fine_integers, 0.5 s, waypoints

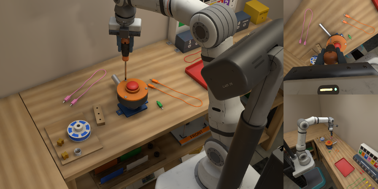R 565 73 1121, 1 0 -100, -59 -80 0, 31. Base. Camera -334 593 1920, 59 -39 -71, -53 -84 2
56500,7279,112139,29836,-9816,136,3147,0,0,0

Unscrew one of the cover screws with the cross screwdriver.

56257,7128,112593,22380,-22089,122,2190,9,-5,3
